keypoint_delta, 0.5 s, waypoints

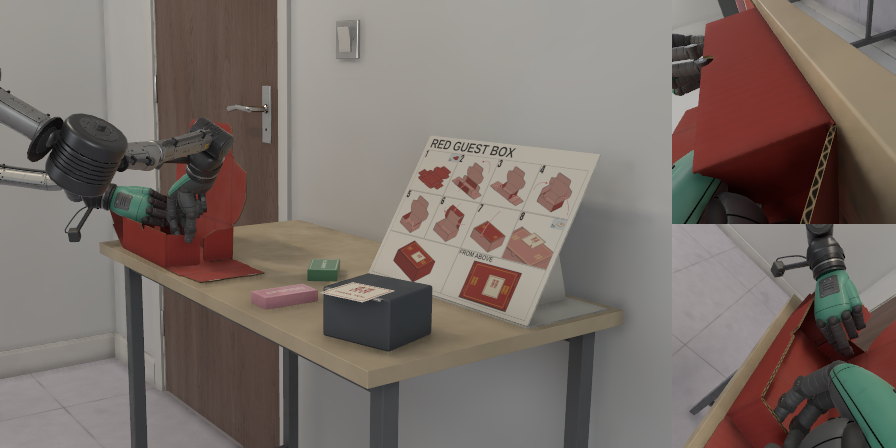R -282 331 1657, 6 100 5, -59 -1 81, 8, tips 18 37 122, 23 70 125, 5 49 118, -10 41 58, -22 41 53. L -354 353 1894, 75 39 53, -59 5 80, 0, tips 11 -41 124, 17 -53 126, 3 -53 124, -10 -43 56, -22 -41 51. Base. Camera 1146, 0 18 98, 100 -1 0

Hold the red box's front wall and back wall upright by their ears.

R499502501531501456469501541t497479502i501513500m503550505r500499507l501498506 L500505495502494500502494500t507474488i502516493m501511494r500500500l501501501 B500500500
